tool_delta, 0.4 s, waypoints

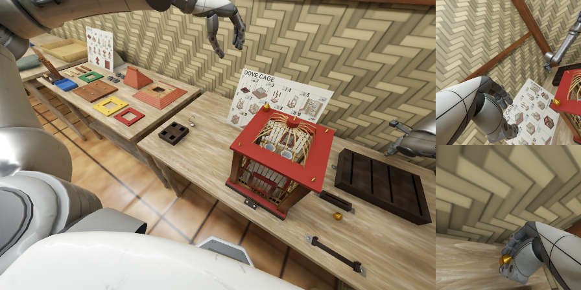R 776 522 396, 1 100 0, 88 -1 48, 17, tips 15 31 134, 25 64 135, 7 64 135, -11 47 60. L 37 154 519, 31 94 13, -87 34 -35, 42, tips 14 -22 134, 25 -80 135, 7 -80 135, -11 -80 131. Base. Camera 586, 0 77 64, 100 0 0

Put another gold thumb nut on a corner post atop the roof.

R559428478501501443485t502518495i499492498m499492497r500499500 L500499501500500500501t500500500r500499500 B500500500
